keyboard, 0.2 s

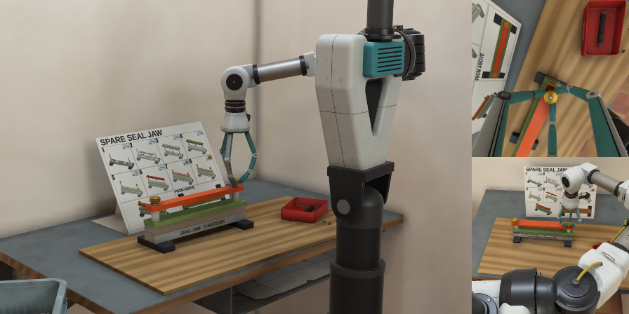R -1 525 2048, 0 100 0, 59 0 -81, 24, tips 0 -18 199, 18 5 199, -14 14 199. Base. Camera 674, 0 22 98, 100 0 0

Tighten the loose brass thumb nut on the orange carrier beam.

> e24 x15 index -1 3 1 middle -2 -3 0
